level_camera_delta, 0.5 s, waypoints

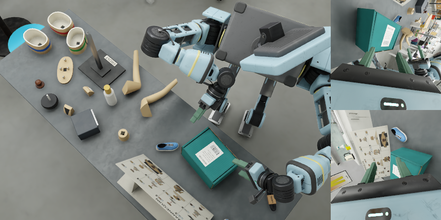R 103 1234 531, -54 64 -55, 37 76 53, 55. L 263 1246 326, -54 66 52, -45 -75 48, 60. Base. Camera 1456, -2 91 42, 100 2 0

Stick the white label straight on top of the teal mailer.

R500500500500500500500 L518488470499500498500 B500500500
